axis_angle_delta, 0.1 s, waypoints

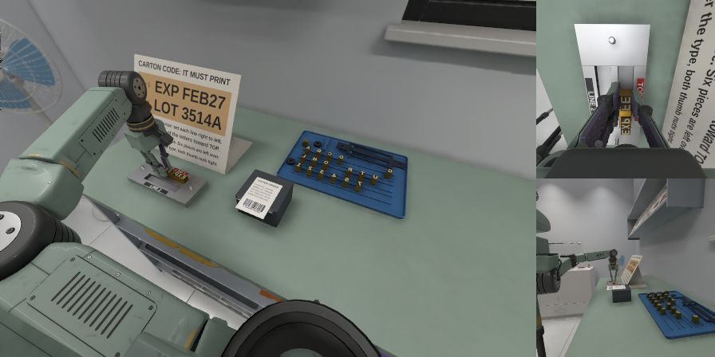R 564 498 868, 0 0 -100, 100 -10 0, 17. Base. Head 21 46. Camera 231 28 1320, 64 24 -73, 35 -94 0

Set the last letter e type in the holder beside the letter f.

position: 0.1 -0.1 0.1; rotation: -0.67 0.18 0.72 0.5; gripper: 1.2
base: 0.0 0.0 0.0
head: -0.3 0.0
